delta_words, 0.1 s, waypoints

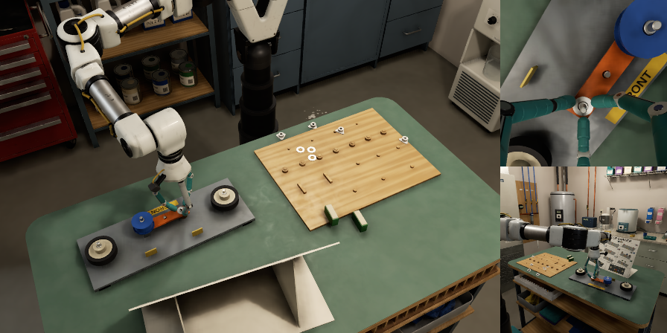R -208 1017 804, -1 100 1, -55 -1 84, 22, tips 0 -18 199, 15 9 199, -15 9 199. Base. Camera 1066, -2 73 68, 100 2 0

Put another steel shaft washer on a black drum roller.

R left 1 up 1 open 2t500499500i501500500m499501500 B500500500
